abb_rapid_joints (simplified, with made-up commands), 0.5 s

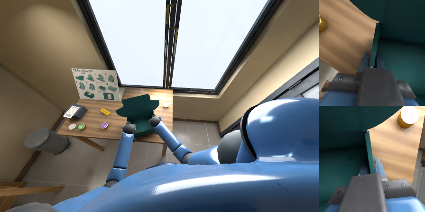R joints -20 0 91 -19 -66 22, 518 -124 25, 49 -14 -86, 0 -99 16, 21. L joints -22 0 90 -19 -66 24, 518 108 25, 50 12 -86, -1 -99 -15, 22. Torso joints 687. Base. Camera 93 -23 862, 55 -17 -82, -30 -95 0
T_ROB_R: MoveAbsJ [-20.3,-0.4,91.2,-19.0,-66.4,21.9], v10, fine, tool0;
T_ROB_R: g_MoveTo 21.2;
T_ROB_L: MoveAbsJ [-22.2,0.2,90.4,-19.3,-66.3,23.6], v10, fine, tool0;
T_ROB_L: g_MoveTo 21.5;
Set_torso [686.9];
Set_base [0.0,0.0,0.0];

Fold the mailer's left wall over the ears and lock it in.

T_ROB_R: MoveAbsJ [-20.3,-0.4,90.3,-19.5,-65.1,22.3], v20, fine, tool0;
T_ROB_R: g_MoveTo 20.2;
T_ROB_L: MoveAbsJ [-22.2,0.7,86.3,-20.4,-62.8,24.9], v40, fine, tool0;
T_ROB_L: g_MoveTo 19.7;
Set_torso [685.0];
